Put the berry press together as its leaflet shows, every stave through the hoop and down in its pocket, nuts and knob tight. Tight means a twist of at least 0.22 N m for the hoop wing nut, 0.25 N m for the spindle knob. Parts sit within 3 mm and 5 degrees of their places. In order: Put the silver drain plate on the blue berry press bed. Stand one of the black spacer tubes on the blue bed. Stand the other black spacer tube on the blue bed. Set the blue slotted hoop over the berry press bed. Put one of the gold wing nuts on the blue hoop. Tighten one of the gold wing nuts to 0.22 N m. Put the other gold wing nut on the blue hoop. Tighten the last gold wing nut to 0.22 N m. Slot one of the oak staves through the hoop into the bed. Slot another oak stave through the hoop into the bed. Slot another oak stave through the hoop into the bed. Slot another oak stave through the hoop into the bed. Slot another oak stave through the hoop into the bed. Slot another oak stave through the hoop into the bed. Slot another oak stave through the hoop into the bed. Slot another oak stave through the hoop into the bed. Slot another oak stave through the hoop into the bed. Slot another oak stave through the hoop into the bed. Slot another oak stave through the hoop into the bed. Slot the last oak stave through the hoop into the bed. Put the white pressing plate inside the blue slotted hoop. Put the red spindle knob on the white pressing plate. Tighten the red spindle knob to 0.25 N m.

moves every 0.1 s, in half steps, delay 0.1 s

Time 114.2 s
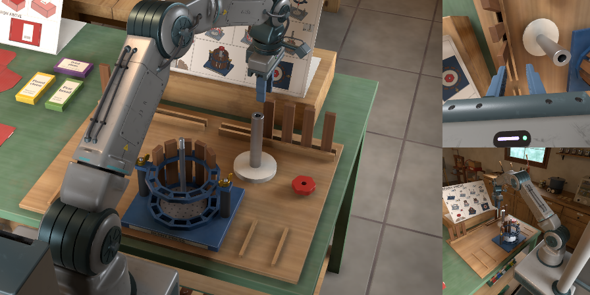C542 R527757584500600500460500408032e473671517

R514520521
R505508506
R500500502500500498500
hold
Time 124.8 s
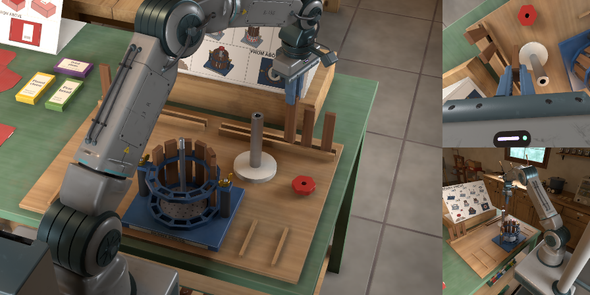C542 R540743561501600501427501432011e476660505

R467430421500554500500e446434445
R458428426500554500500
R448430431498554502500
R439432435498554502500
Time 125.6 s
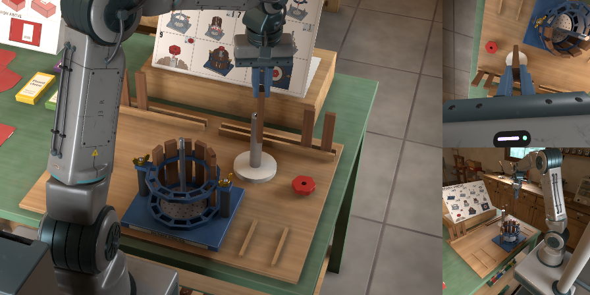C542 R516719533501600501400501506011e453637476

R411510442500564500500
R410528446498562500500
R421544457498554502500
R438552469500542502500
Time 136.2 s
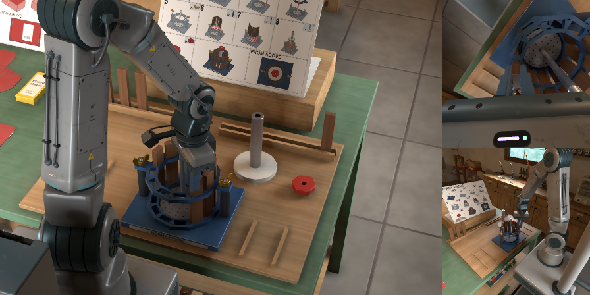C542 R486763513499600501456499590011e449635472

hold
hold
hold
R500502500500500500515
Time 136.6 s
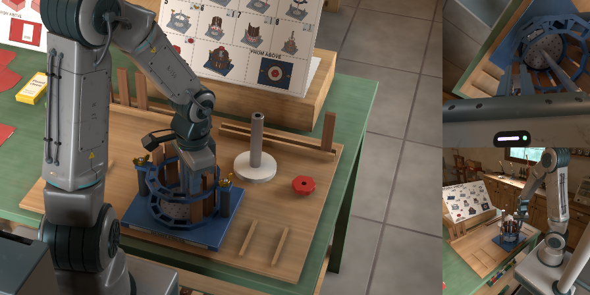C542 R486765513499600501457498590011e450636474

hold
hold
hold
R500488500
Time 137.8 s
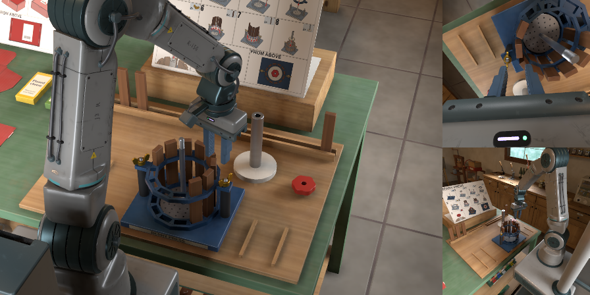C542 R504751527500600500412500547029e455638478

R588502572500428498500
R588504570500430498500
R590506570500432498500e557548561
R590508572500432498500
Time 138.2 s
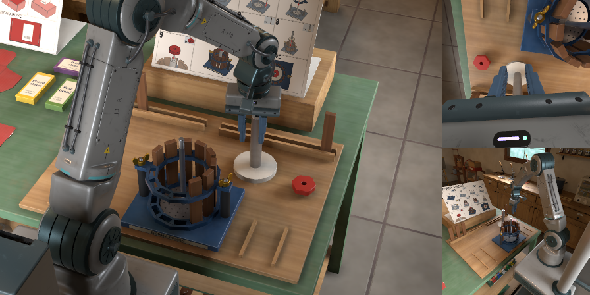C542 R522752541501600499400501499029e466646491

R588510572502432498500
R588510572502432498503
R590510570502432498500
R588512572502432498500
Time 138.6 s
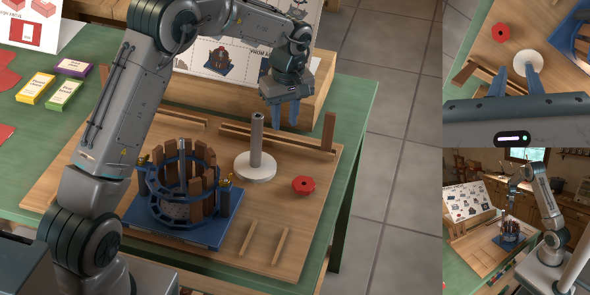C542 R540754555502600500412502453032e480659501

R588514572502432498500
R586514570502432498500
R583516567500434500500
R571520558500440500500
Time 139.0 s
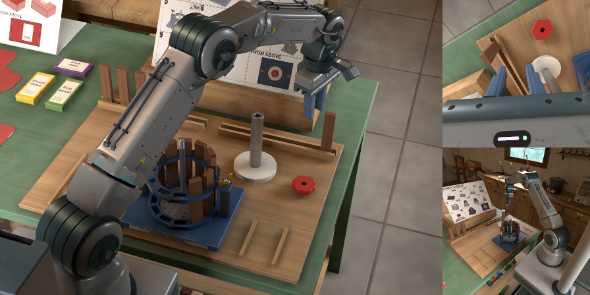C542 R556756568502600501439502421032e492673506

R555522543500450502500
R534518527500466502500
R515510511500484500500
hold
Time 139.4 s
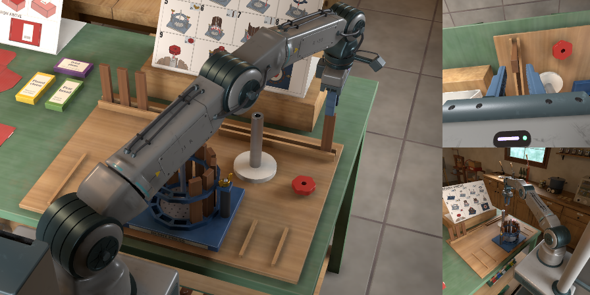C542 R566760575500600500466500406032e504698512

hold
hold
R500518502
R498534502
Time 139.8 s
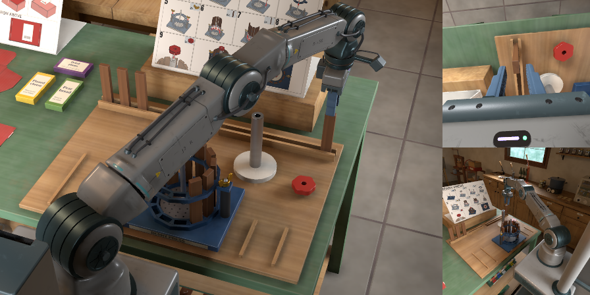C542 R566760575500600501466501406032e504697512

R498544502
R498540500
R498528500
R500512500
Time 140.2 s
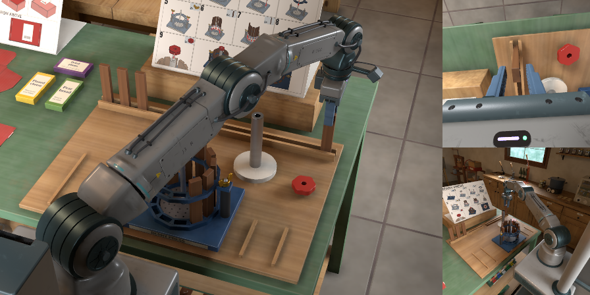C542 R565769576500600501466501406032e504699513

hold
hold
R500500500500500500468
hold
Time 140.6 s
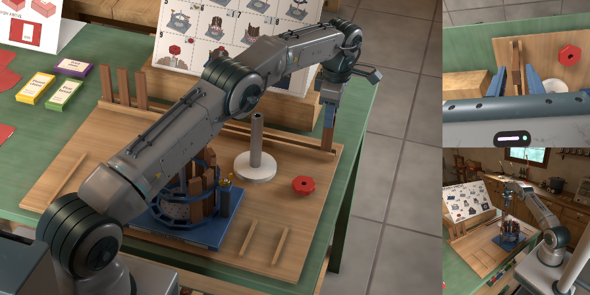C542 R565769576500600501466501406026e504699513

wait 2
R500496500
R500478500
R496456498
R483440487500498500500
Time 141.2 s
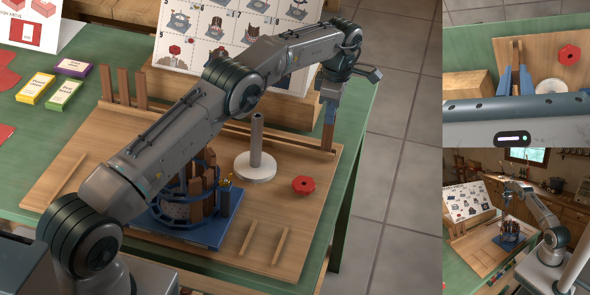C542 R565768576500600501466501406011e504699513

R466434475500496500500
R447430461500496500500
R434430450500494500500
R425432443498494500500e436380452
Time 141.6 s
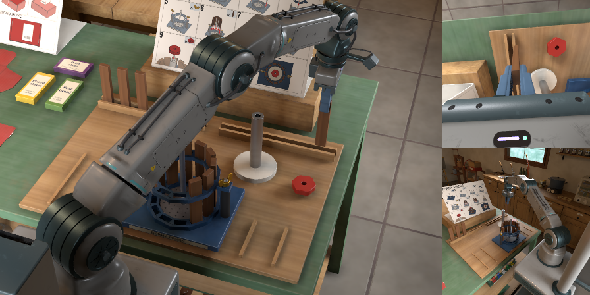C542 R558754570501600501469501405011e496676505

R421436441498492500500e432394450
R419442441498492502500e434406446
R419446439500494502500
R419450437500494502500
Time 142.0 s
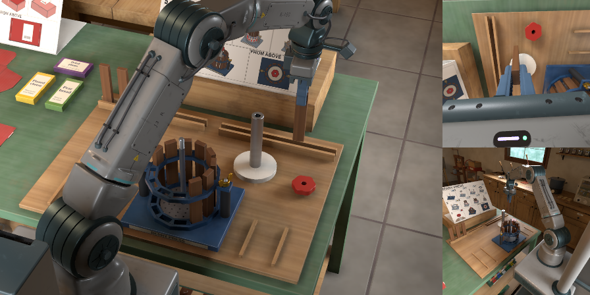C542 R543743560501600501473501404011e486659497

R415454437498494500500
R413458436498492500500
R413462434498492502500
R413468432500494502500
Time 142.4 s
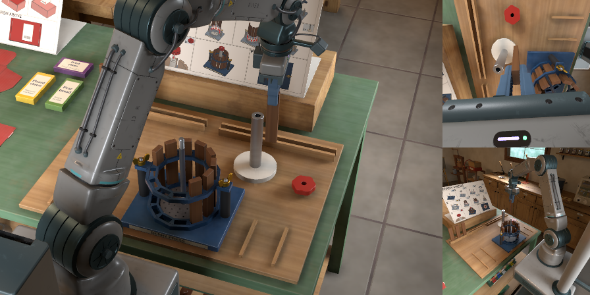C542 R524732546501600501479501402011e469642480

R411472434500494502500
R409474434498494500500
R409476434498492500500
R409480432498492502500
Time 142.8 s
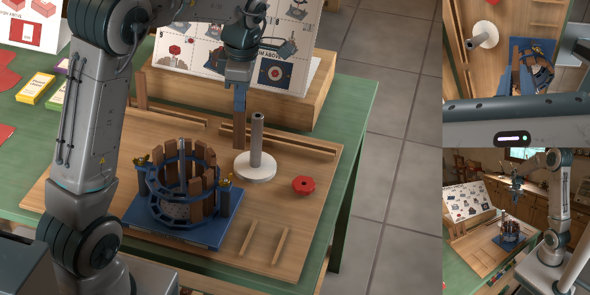C542 R508727534501600501482501402011e458635468

R409484432500492502500
R409494432500492502500
R413506434498492500500
R432528450498494500500
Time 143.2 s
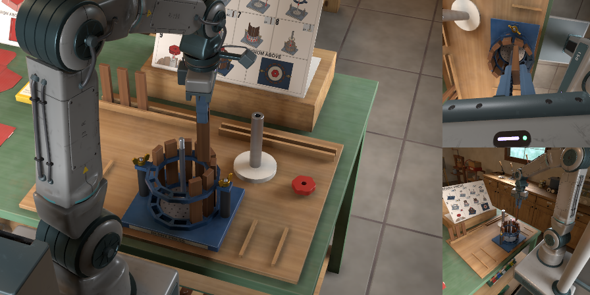C542 R487725518501600501489501401011e442631447

R455548468500494502500
R479558486
R494552496
R500532500
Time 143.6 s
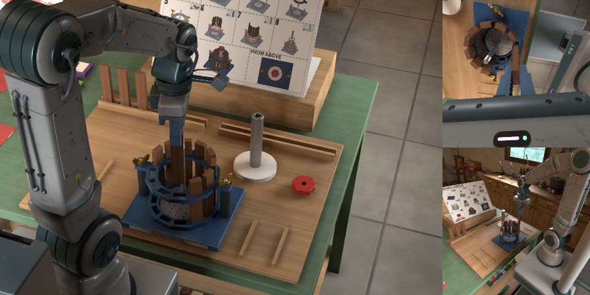C542 R479734512500600501492501400011e441631446

hold
hold
hold
R502512498
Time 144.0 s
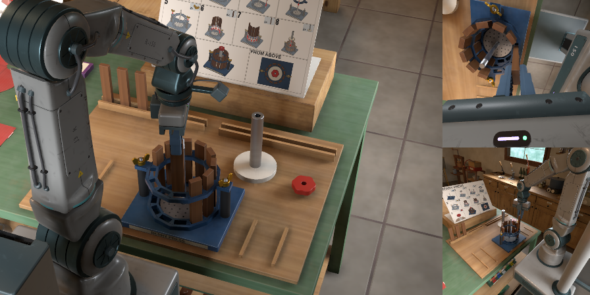C542 R479737512500600501492501400011e441631447

R502524498
R502528498
R502524500
R500532498
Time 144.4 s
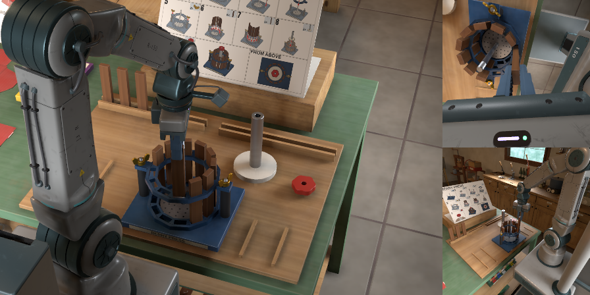C542 R479741512500600501492501400011e443631450

R500544500
R500564500
R500576500
R500572500
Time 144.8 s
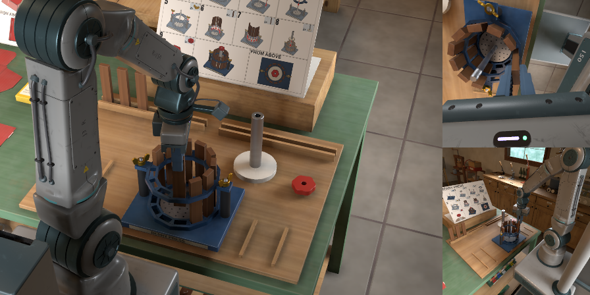C542 R479750512500600501492501400011e447632455

R500556500
R498542500
R498534500
R500520500502500500500
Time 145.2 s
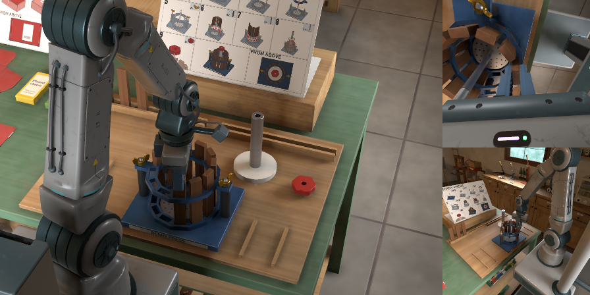C542 R479763512500600501492501400011e454634466

hold
hold
hold
R500500500500500500515
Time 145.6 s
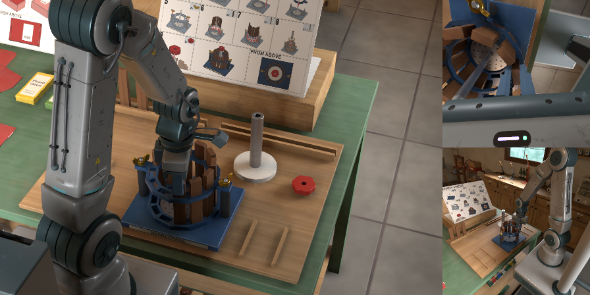C542 R479765512500600502492501400011e454634467

hold
hold
hold
R500488500
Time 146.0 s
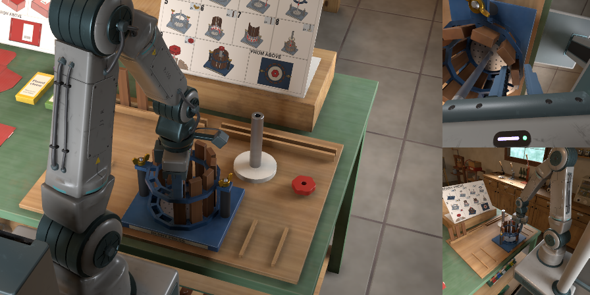C542 R479765512500600501492501400026e454634467

R500468500
R489448509500502500500
R470438524500504500500
R450434540500504500500
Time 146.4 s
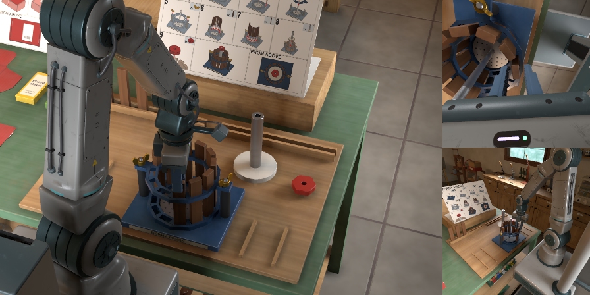C542 R478757513500600502491502400026e449633460

R438432549500504500500
R433434557500506500500
R432438563500506500500
R432444571498506502503
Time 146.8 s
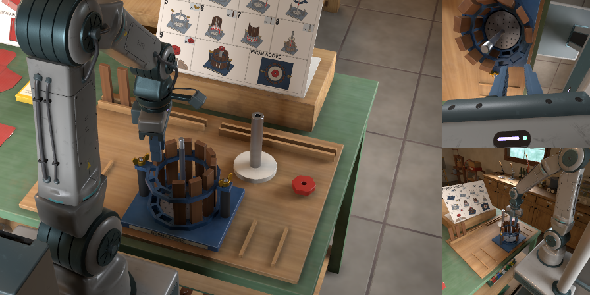C542 R467745522500600502488502401026e445632455

R433452577498506502500
R435462583500506502500
R436474589500508500500
R440490593500508500500
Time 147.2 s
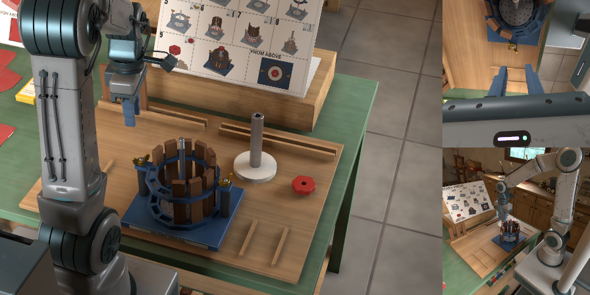C542 R453735537500600501483501401029e445633461

R446506598500506500500
R453520600502506500500
R459530601502506502500
R465538599502506502503
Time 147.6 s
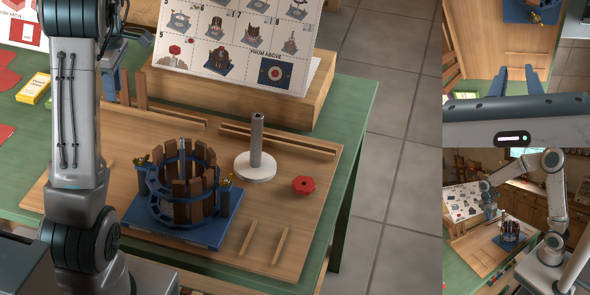C542 R442735557500600501479501402029e447637478

R469542600500506500500
R471544600
R471544602502504500500
R475542602502506500500
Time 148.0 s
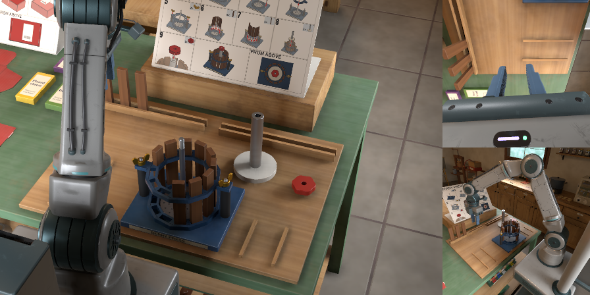C542 R434744580500600500475500403032e447650503

R477540602502506500500
R479540605502506500500
R481538607502506500500
R483536605
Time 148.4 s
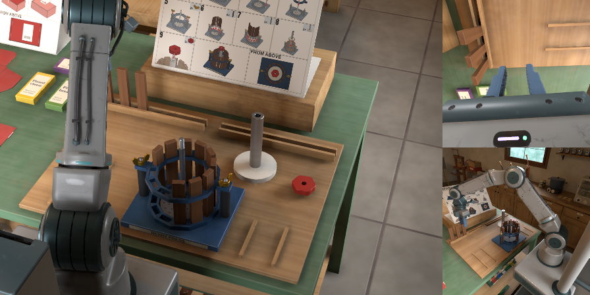C542 R429752601500600500470500405032e443668521

R485534603502504500500
R490530592500504500500
R492524574500504500500
R496516546
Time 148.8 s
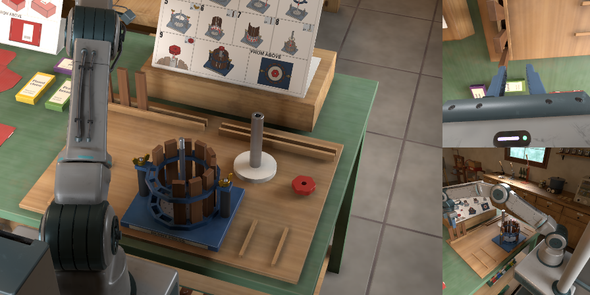C542 R426759621500600500467500406032e438693535

hold
R502500504
R502498500502500500500
hold
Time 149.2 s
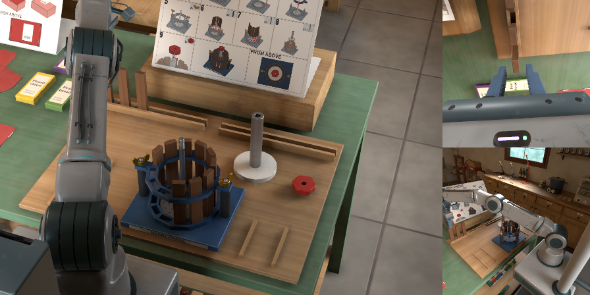C542 R426760624500600500467500406032e437698537

hold
hold
hold
R500518500
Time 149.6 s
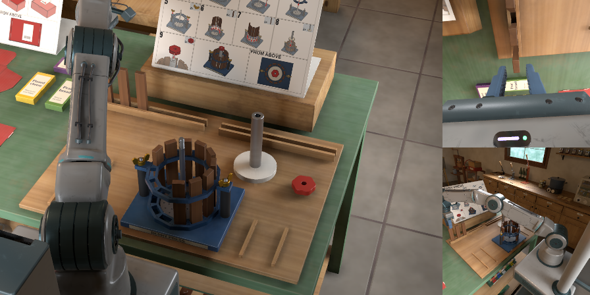C542 R426760625500600501466500406032e437697537

R500534500
R500546500
R500540500
R500528500
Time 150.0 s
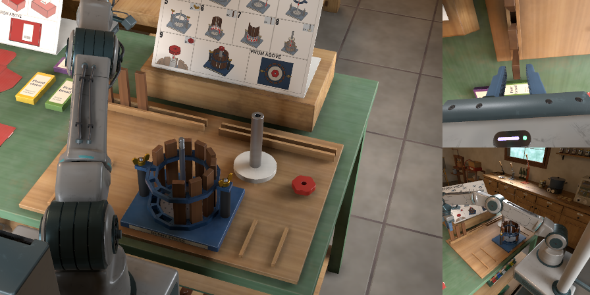C542 R426768625500600501467500406032e437699538

R502512500
hold
hold
R500500500500500500468
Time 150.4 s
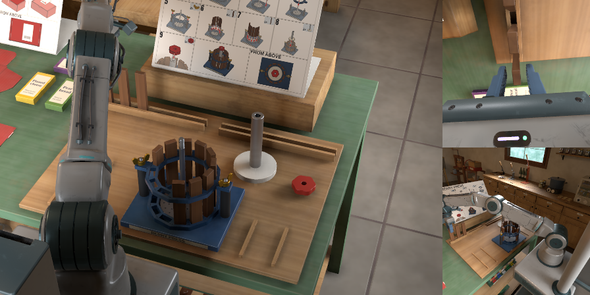C542 R426769625500600501467500406032e438700538

hold
hold
hold
R500496500
R500478500
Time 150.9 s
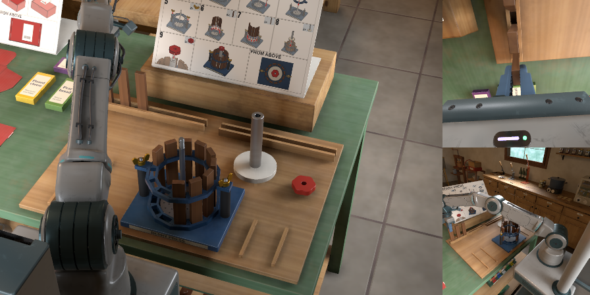C542 R426769625500600501467500406011e437700538

R498458496
R496450476500502500500
R494454449500504500500
R495458419500506500500
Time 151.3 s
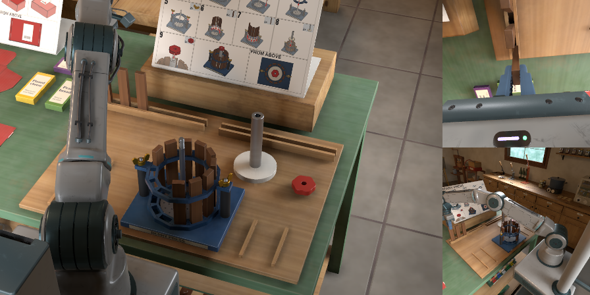C542 R425762622500600501466501406011e438695536

R496460399500506500500
R499462390498506500500
R503462390498506500500
R511462393498506500500
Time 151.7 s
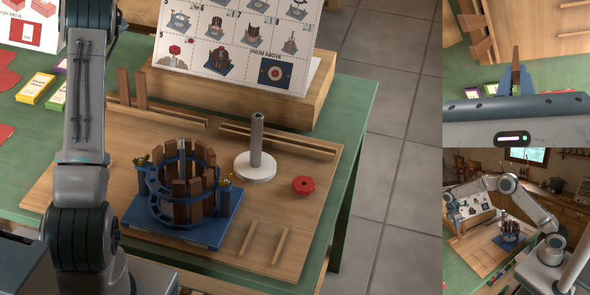C542 R425754602500600501462501408011e441669522

R517460393498506500500
R525460394498506500500
R531458396498508500500
R537458401498508500500
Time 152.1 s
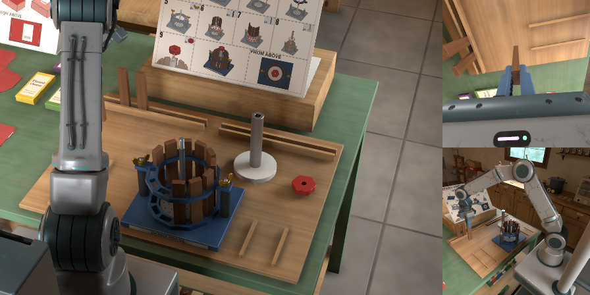C542 R429745578500600501457501410011e444648499

R542456403498506500500
R548458406498506500500
R554460406498506500500
R558466407498506500500
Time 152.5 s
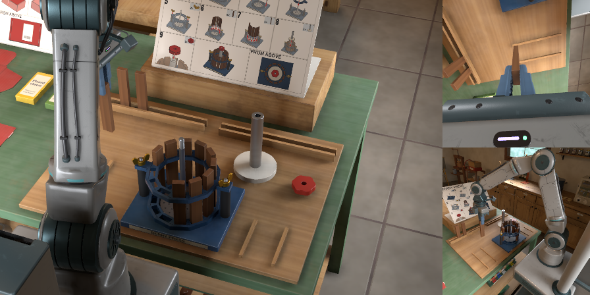C542 R437738561500600501453501412011e445640485

R560472407498506500500
R564482407498508500500
R566488407498508500500
R568498409498506500500
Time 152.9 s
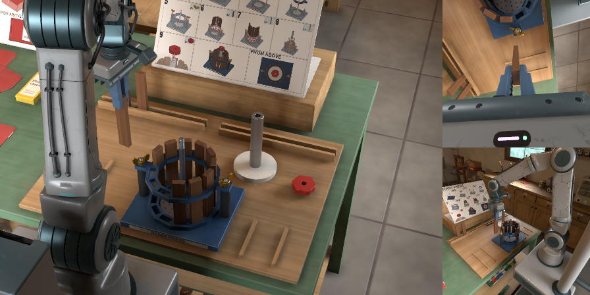C542 R450733541500600501449501414011e445633465

R568504411500506500500
R569512416500506500500
R567516419500506500500
R556518434498506500500
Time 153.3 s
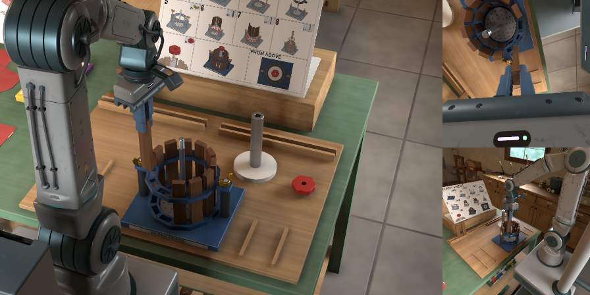C542 R465735521500600501445501417011e442631449

R540514453
R522508478
hold
R500500500
